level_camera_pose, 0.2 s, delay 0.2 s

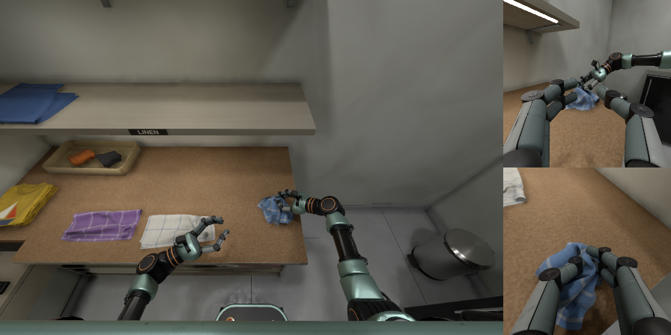R 117 720 423, -67 55 49, 45 -21 87, 0, tips 0 -4 146, 12 6 147, -12 7 148. L -101 619 256, 85 -10 52, 53 0 -85, 28, tips 0 23 145, 12 -22 146, -12 -22 146. Base. Head 0 50. Camera 1593, 0 77 64, 100 0 0
R529680356433555549545479587000t500500500i500500500m500500500 L475655314585490552553500415028t500500500i500500500m500500500 B500500500 E500500

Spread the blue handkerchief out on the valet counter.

R529684360434556550547478586000t500527483i500479489m500476487
